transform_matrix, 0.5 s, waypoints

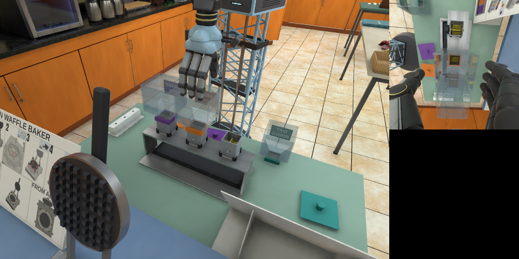R 602 346 401, 0 1 -100, 96 27 0, 137, tips 0 -82 176, 30 79 178, 0 79 178, -30 79 178. Camera 1123 800 732, -58 -54 -61, -69 72 2
matrix: -0.275 0.962 0.002 0.602 0.962 0.275 0.006 0.346 0.005 0.003 -1.000 0.401; gripper: 0.137; thumb: 0.000 -0.082 0.176; index: 0.030 0.079 0.178; middle: 0.000 0.079 0.178; ring: -0.030 0.079 0.178

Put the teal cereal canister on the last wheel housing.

matrix: -0.275 0.961 0.003 0.504 0.961 0.275 0.003 0.433 0.003 0.004 -1.000 0.391; gripper: 0.138
